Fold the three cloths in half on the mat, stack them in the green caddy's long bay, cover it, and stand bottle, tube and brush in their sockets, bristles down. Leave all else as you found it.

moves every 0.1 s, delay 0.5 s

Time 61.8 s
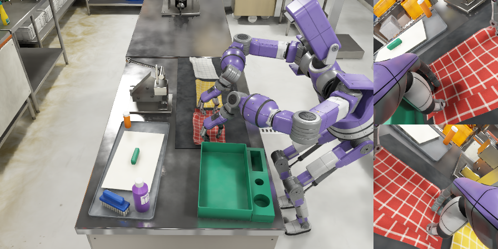C538 R528728564507600500400507497027t515526624i521568625m504568625r488569622e569675638 L529728520507600500600493503028t515475624i521432625m504432625r487432621e601669465

R509484500 L514497500
R504473503500499500500 L512491500i500501501m501500500
R497472517500494501500 L508480502
R492476533499488502500 L504471507500498500500
R489482547499484503500 L505472523500493501500
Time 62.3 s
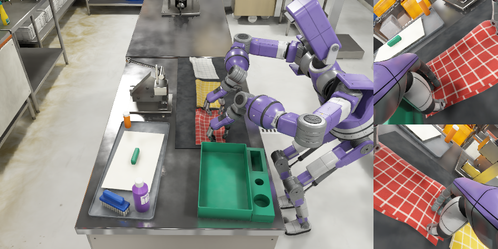C538 R535728565508600500400508497027t515526624i521568625m504568625r488569622e570675640 L536728520507600500600493503028t515475624i521432625m504432625r487432621e605669462

R488487553499482504500 L508480542500487502500i500500499m499500500e475482530
R487490554499481504500 L509487553499484503500e467483542
R488491550499482503500 L509490555498483504500e466484550
R492493532499489502500 L510490556499482504500i500499500e467487558
R497497512500496501500 L510490552499483503500e473488557
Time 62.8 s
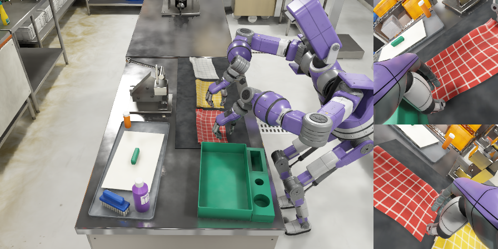C538 R534716573506600501401506486027t515526624i521568625m504568625r488569622e576670653 L541719522507600500600493505027t515475624i521433626m505432625r487432621e605664462

L506495532500490502500
L502499512500496501500
hold
hold
hold
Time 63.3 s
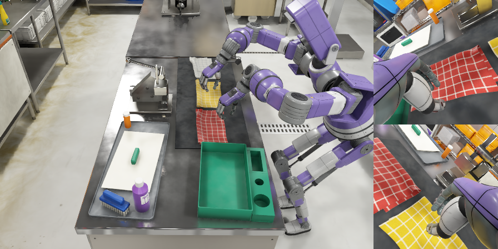C538 R529712595500600500408500460027t515526624i521568625m504568625r488569622e589672670 L546712552501600500593499537027t515475624i521432625m504432625r487432621e588656488

B501497497
B504492492
B507486485
B509481479
B511476474
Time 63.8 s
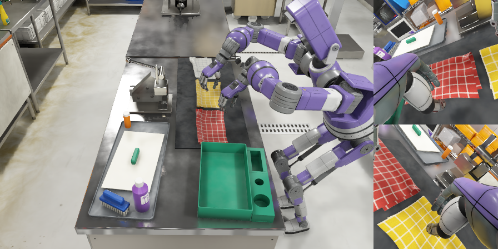C538 R529712595500600500408500460027t515526624i521568625m504568625r488569622e589671670 L546712555500600500592500540028t515475624i521432625m504432625r487432621e587656492

B514471469
B515468466
B516465462
B517462460
B518461458
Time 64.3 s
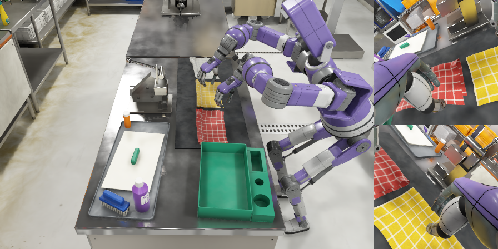C538 R525712613500600500406500467027t515526624i521568625m504568625r488569622e590671682 L540712572500600500594500534028t515475624i521432625m504432625r487432621e578656504

B518461459
B518462459
B517464461
B516466463
B514468466
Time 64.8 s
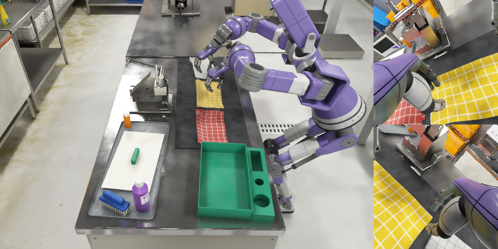C538 R522712647500600500402500479027t515526624i521568625m504568625r488569622e596671709 L532712604500600500598500522028t515475624i521432625m504432625r487432621e560656534

B512473471
B510477475
B509483481
B506489487
B503494493
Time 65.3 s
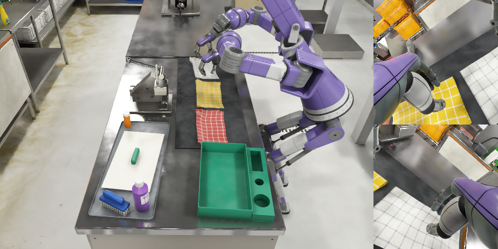C538 R524712685500600500400500492027t515526624i521568625m504568625r488569622e605671736 L527712641500600500600500508028t515475624i521432625m504432625r487432621e545656568

hold
hold
hold
hold
hold
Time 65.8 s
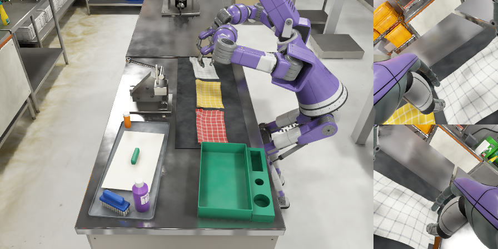C538 R526712701500600500400500499027t515526624i521568625m504568625r488569622e611671747 L527712657500600500600500502028t515475624i521432625m504432625r487432621e540656583

hold
hold
R483509500500497499500 L487510500500497499500
R466517499500495499500 L474519500500494499500
R457523499500493499500 L467525500500493499500
R460522499500493499500 L469524500500494499500
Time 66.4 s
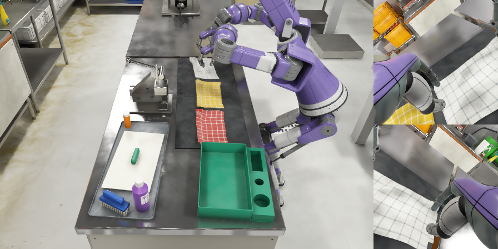C538 R526712701500600500400500499027t515526624i521568625m504568625r488569622e611671747 L527712657500600500600500502028t515475624i521432625m504432625r487432621e540656583

R469522499500495500500 L479522500500495499500
R479522499500497500500 L489520500e499508503
R488521500 L496518500
R496517500500499501500 L499514500
R499510501 L500508500
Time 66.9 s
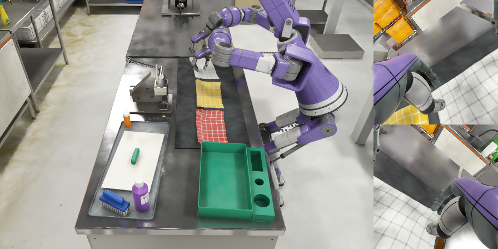C538 R511720701502600500401502490027t515526624i521568625m504568625r488569622e599675741 L515721657502600500599498510028t515475624i521432625m504432625r487432621e539662584

L501503500
R500502500
hold
hold
Rt500504500i500498500m500497500r500496500 Lt500498500i500503500m500503500r500503500
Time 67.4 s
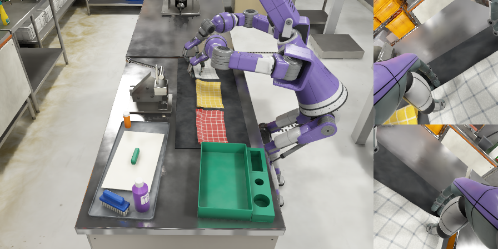C538 R506729700502600500401502487027t515526624i521568625m504568625r488569622e595679738 L512729657502600500599498513027t515475624i521432625m504432625r487432621e539666586

Rt500505500i500496500m500495500r500495500 L499501500t500496500i500504500m500505500r500504500
Rt500505500i500496500m500495500r500495500 Li500505500m500505500r500504500
Rt500506500i500496500m500495500r500495500 Lt500496500i500505500m500505500r500504500
Ri500496500m500495500r500495500 Lt500496500i500505500m500505500r500504500
Rt500501499i500496500m500495500r500495500 Lt500495500i500505500m500505500r500504500
Ri500496500m500495500r500494500 Lt500495500i500505500m500505500r500504500
Ri500495500m500494500r500494500 Lt500494500i500505500m500505500r500504500
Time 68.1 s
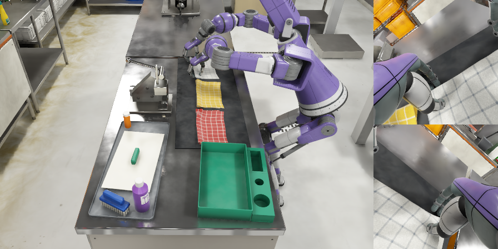C538 R506729700502600500401502487023t515527625i521565625m504564625r488565622e595679738 L513729657502600500599498513022t515473624i521435625m504436625r487435621e539666585

Ri500495500m500494500r500494500 Lt500493500i500505500m500505500r500504500
Ri500495500m500494499r500494500 Lt500492499i500505500m500506500r500504500
Ri500495500m500494499r500494500 Lt500495499i500506500m500506500r500504500
Ri500495500m500494499 Lt500497499i500506500m500506500r500505500
Ri500495499m500494499r500497499 Li500506498r500505500
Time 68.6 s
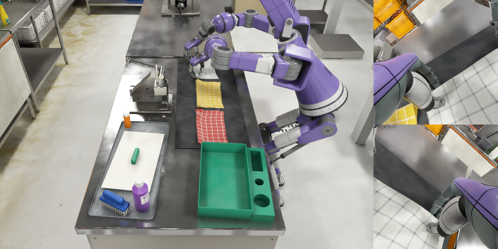C538 R506729700502600500401502487016t515527624i521559625m504557626r488556622e595679738 L513729657502600500599498513012t515470625i521442625m504443625r487441621e539666585

Ri500494498 Lt501491498i500503499m501502498r500506500
Rt501507499i500497499m500499499 Lt501486496i499504498m501503497
Rt501512498i499496499m501498499 Lt501485496
Rt501512498
R499502501t501510498i499496498m500497498 Lm500503499
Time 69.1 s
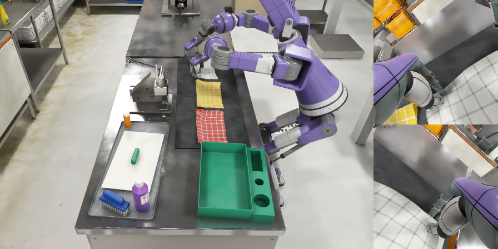C538 R505729700502600500401502487009t514527624i521552626m504550626r488548622e595679738 L512728657502600500599498513002t515468625i521450625m503450626r487448621e539666585

Rt500509498i500495498m500496498 L499502499
hold
R500502500 L498502499
hold
R499502500
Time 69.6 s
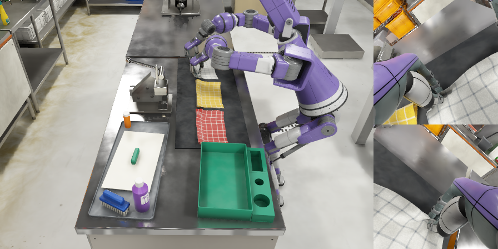C538 R505729700502600500401502487002t515532624i521549625m504549626r488547621e595679738 L513729657502600500599498513000t515465625i520450625m504450625r487453621e539666585

Rm500496498
hold
hold
Ri499495498m501496499
R501502500 L498501500
R503498500 L499497500
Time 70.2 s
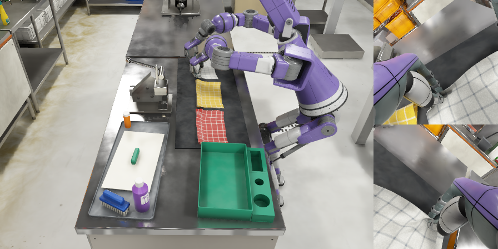C538 R505729700502600500401502487001t515533624i521549625m504548625r488547621e595679738 L512729657502600500599498513000t515465625i520450625m504450626r487453621e539666585

R505493501 L501491500
R507486501 L503485500t501489497
R507481501i500494498 L504481500
R507478500 L506478500
R507477501t500508498 L507478501
R505485500t500509498 L504486501
hold
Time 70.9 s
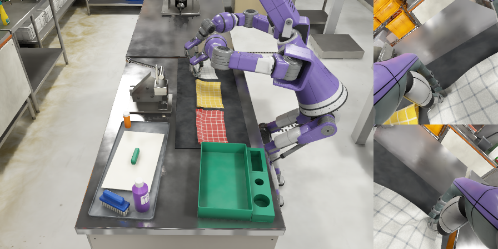C538 R507726701502600500401502487000t515534624i521549625m504548626r488547621e596678739 L513725657502600500599498513000t515464625i520449625m504450626r487453621e539665585

R499500500
Ri499494498
hold
hold
R506489501e505492503 L506489501e502490502
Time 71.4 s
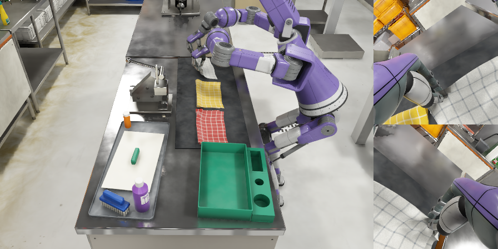C538 R509717701502600500401502487000t516533624i522548625m504548626r488547621e598674740 L515717657502600500599498513000t515464625i520449625m504450626r487453621e539661585

R516473502 L516473502500500501500
R523459501500501501500 L522459501
R524455499500502501500 L521455498500502501500
R517457488500506501500 L507457488500507501500
R508462475500513500500 L488462475500513501500e505485463
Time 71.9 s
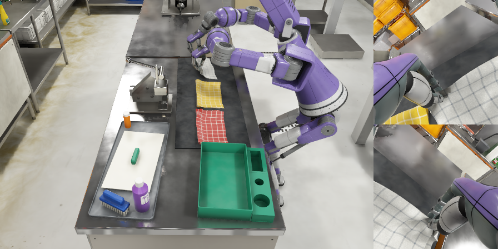C538 R510716701502600500401502487000t516533624i522548625m504548626r488547621e599673741 L516716657502600500599498513000t515464625i520449625m504450626r487453621e540660585

R500467464500517500500 L473468464500517500500e506491450
R496470459500519500500 L466470461500519499500
R495473458500519500500 L466473462500519499500
R494473458500519499500e468470464 L466473464500519500500
R494473456501520499500 L466473464500519501500
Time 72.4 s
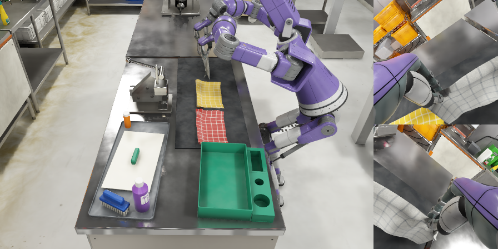C538 R519693695500600500400500500000t516534624i522548625m504548626r488547621e602664742 L519693651499600500600501500000t515464625i520449625m504450626r487453621e542650578

R494473454501520500500 L466472464500520501500
R494473453500519500500 L466473465500520500500
R494473455500519500500 L467474468500519500500e505501488
R495480466500514501500 L476481477500514501500i500506498e503499494
R498491482500507501500 L488490488500507501500e502499497
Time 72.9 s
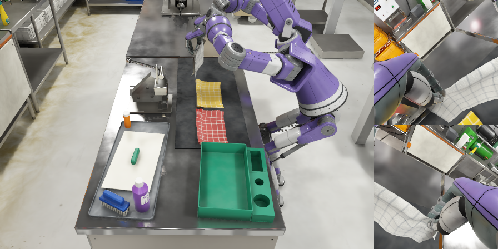C538 R517680675501600500405501531000t516533624i522548625m504548626r488547621e587650725 L504680634500600500595500470000t515463625i520449625m504451626r487453621e547651555

hold
R500500502
hold
hold
B499501501
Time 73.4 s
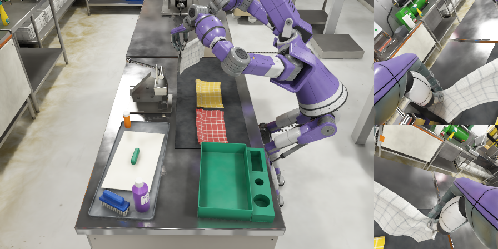C538 R515669656500600500417500555000t515533624i522548625m504548626r488547621e577640704 L490670619500600500584500445000t515463625i521449625m504451626r487453621e549651549

B498504503
B497507505
B496510507
B494514509
B492517512
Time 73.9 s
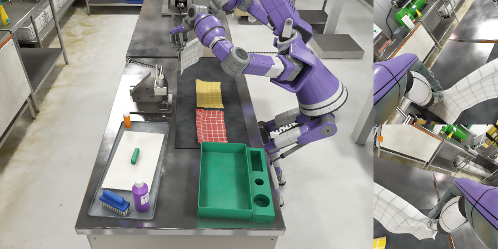C538 R515670656500600500416500555000t515533624i522548625m504548626r488547621e577640704 L490669620500600500584500445000t515463625i521449625m504451626r487453621e549651549

B490520514
B489523517
B488526518
B486528520
B485530522
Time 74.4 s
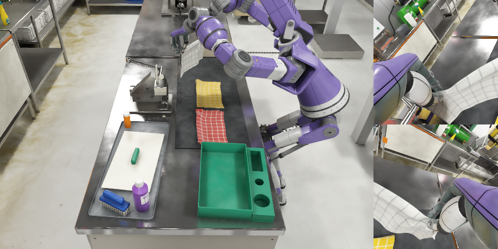C538 R515670647500600500415500552000t515533624i522548625m504548626r488547621e576640695 L492670609500600500585500448000t515463625i521449625m504451626r487453621e552651540

B484532524
B483535525
B482536526
B482537527
B481539528
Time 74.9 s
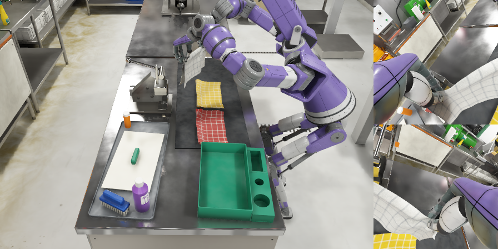C538 R517670623500600500412500547000t515533624i522548625m504548626r488547621e574640676 L496670584500600500589500454000t515463625i521449625m504451626r487453621e561651519

B481540528
B480540528
B480540529
B480541530
B480541530
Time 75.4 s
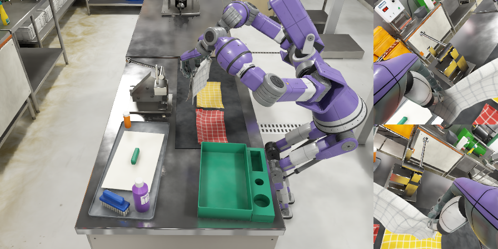C538 R522670589500600500407500538000t515533624i522548625m504548626r488547621e574640648 L505669549500600500593500462000t515463625i521449625m504451626r487453621e576651491

B480540529
B480539528
B481538527
B482537526
B483535526
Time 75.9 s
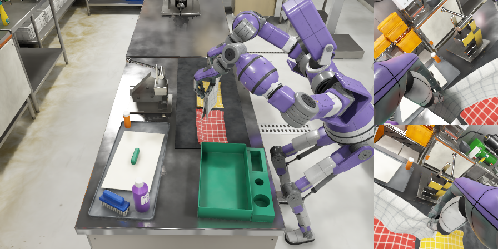C538 R532669553500600500404500528000t516533624i522548625m504548626r488547621e577640617 L519669511500600500596500472000t515463625i521449625m504451626r487453621e596651461

B483534525
B485532523
B486530521
B487528520
B488525518
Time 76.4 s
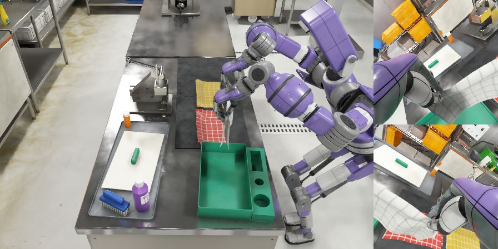C538 R545670518500600500402500517000t516533624i522548625m504548626r488547621e583640588 L538670475500600500599500483000t515463625i521449625m504451626r487453621e617651435

B489522516
B491519514
B492516511
B494513509
B496510507
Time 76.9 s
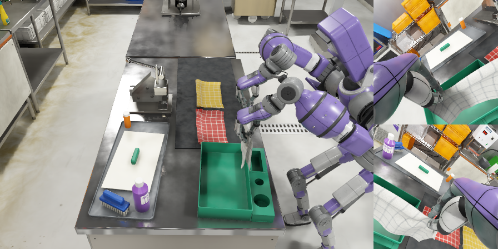C538 R556669496500600500401500511000t516533624i522548625m504548626r488547621e590640567 L551669453500600500599500489000t515463625i521449625m504451626r487453621e635651417

B497506505
hold
L500500501
hold
hold
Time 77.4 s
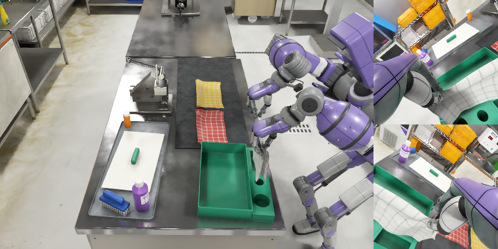C538 R563669484500600500400500507000t516533624i522548625m504548626r488547621e594640556 L560669440500600500600500493000t515463625i521449625m504451626r487453621e645651408

hold
hold
hold
hold
hold
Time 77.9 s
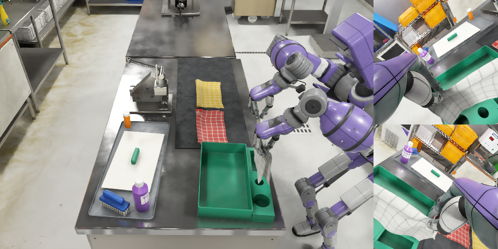C538 R563670484500600500400500507000t516533624i522548625m504548626r488547621e594640555 L560670440500600500600500494000t515463625i521449625m504451626r487453621e646651407

hold
hold
hold
hold
hold
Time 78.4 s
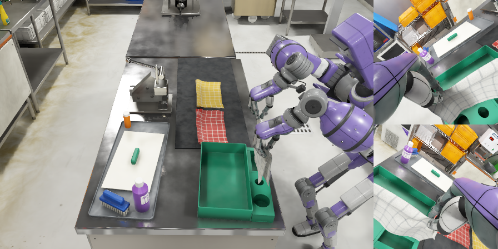C538 R563670484500600500400500507000t516533624i522548625m504548626r488547621e594640555 L560669440500600500600500494000t515463625i521449625m504451626r487453621e646651407

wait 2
R500502499 L500502499
R500513497 L501512496
R500525494500499500500 L502524493500499500500
R500531492 L502531492
R500529492500499500500 L501530491
R501518494 L501519495
hold
R500501500
hold
